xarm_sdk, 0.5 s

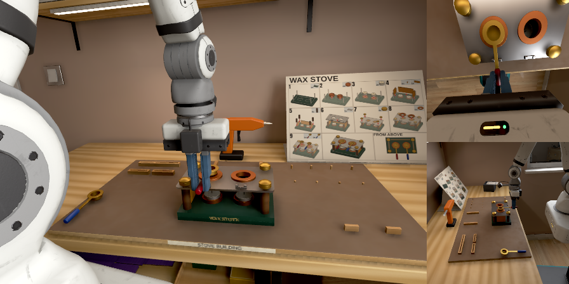R 387 -28 112, 0 0 -100, 13 -99 0, 10. Base. Camera -13 -204 329, 90 33 -30, 32 -94 -6
arm.set_servo_cartesian([386.8, -27.6, 111.9, -180.0, -0.2, 7.7])
arm.set_gripper_position(81)
base.move(0.0, 0.0, 0.0)

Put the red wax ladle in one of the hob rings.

arm.set_servo_cartesian([387.1, -27.6, 99.8, -180.0, -0.2, 7.7])
arm.set_gripper_position(1)
base.move(-0.1, 0.0, 0.0)
